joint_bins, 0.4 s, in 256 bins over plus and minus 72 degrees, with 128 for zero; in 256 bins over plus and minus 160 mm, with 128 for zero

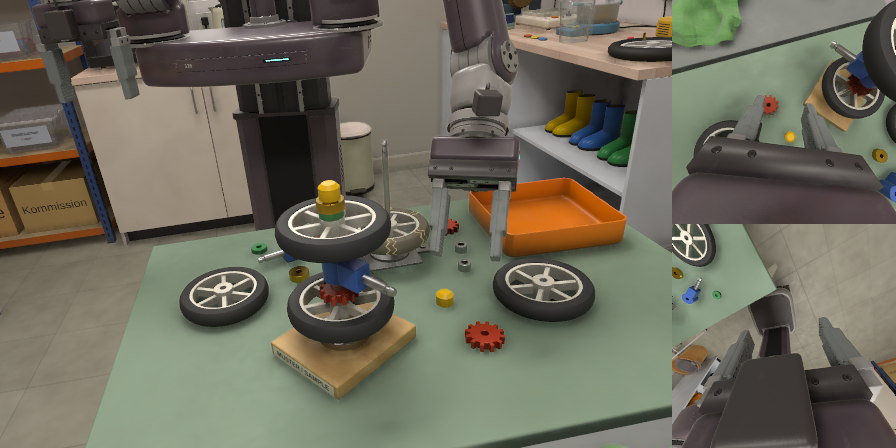R joints -7 6 17 124 0 33 7, 349 -155 261, 0 0 -100, 0 -100 0, 94. L joints 30 43 36 80 113 28 29, 551 362 105, 64 -13 -76, -22 -98 -1, 53. Torso joints 779. Camera 1057 308 394, -88 -16 -45, -13 99 -9

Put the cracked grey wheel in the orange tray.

128 128 128 128 128 128 128 255 128 91 141 158 137 131 118 143 128
